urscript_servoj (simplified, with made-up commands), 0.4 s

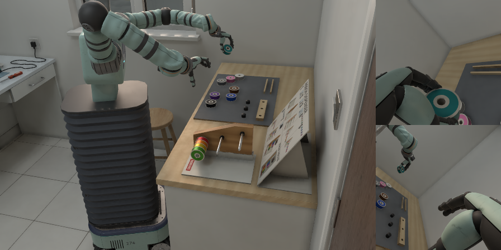R joints 9 138 -30 127 -113 -39 -121, 397 -295 342, 35 35 -87, 61 61 50, 81, tips 13 -10 103, 18 89 104, 3 90 105. L joints 77 57 -65 94 75 -103 121, 612 261 247, 15 3 -99, -82 -56 -14, 50, tips 13 -13 104, 18 -76 107, 3 -75 106. Torso joints 290. Base. Camera 248 -1574 875, 6 86 -51, 99 -10 -5
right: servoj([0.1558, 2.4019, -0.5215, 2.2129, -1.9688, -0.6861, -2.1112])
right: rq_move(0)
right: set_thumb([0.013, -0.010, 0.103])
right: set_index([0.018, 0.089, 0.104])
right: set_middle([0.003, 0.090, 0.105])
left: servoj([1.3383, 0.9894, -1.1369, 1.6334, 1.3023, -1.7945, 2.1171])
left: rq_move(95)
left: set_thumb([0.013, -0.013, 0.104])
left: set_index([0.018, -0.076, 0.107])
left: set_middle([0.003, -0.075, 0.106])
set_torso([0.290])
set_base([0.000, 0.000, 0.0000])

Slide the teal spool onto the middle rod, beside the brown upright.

right: servoj([0.1661, 2.4059, -0.5330, 2.2192, -1.9646, -0.6895, -2.1151])
left: servoj([1.3385, 0.9936, -1.1370, 1.6429, 1.3044, -1.7997, 2.1237])
left: rq_move(142)
left: set_thumb([0.012, -0.024, 0.103])
left: set_index([0.017, -0.076, 0.107])
left: set_middle([0.005, -0.066, 0.105])
set_base([-0.003, -0.081, -0.1791])
